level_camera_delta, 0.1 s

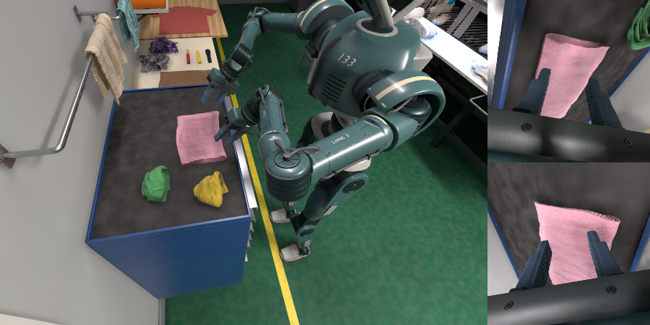R -105 601 759, -56 80 -23, 73 60 32, 46. L -40 597 566, -63 78 -4, -72 -60 -34, 46. Base. Camera 1639, 3 79 62, 100 -4 0

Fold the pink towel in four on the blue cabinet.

R479494501508486500500 L498494507508486501500
